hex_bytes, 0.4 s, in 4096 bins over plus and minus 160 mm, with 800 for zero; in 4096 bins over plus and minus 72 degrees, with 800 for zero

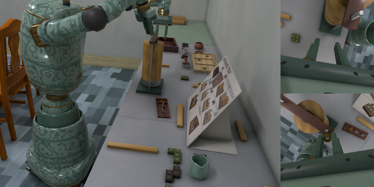R 60 276 1262, 30 93 23, 60 1 -80, 21. L 139 351 1492, -6 93 -37, -99 -1 14, 38. Base. Camera 618, 2 44 90, 100 -4 0

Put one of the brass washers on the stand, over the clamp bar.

85C803842800800800FF8800800800800800800A66800800800
